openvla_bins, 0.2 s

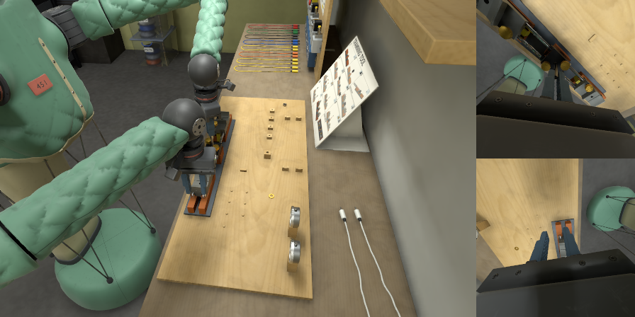R -106 76 751, 2 74 67, -100 -2 5, 28. L -89 -90 963, 3 74 67, 37 61 -70, 7. Base. Camera 720, -3 -74 -67

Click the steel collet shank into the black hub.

128 128 128 128 128 128 66 127 130 131 128 128 128 1 128 128 128
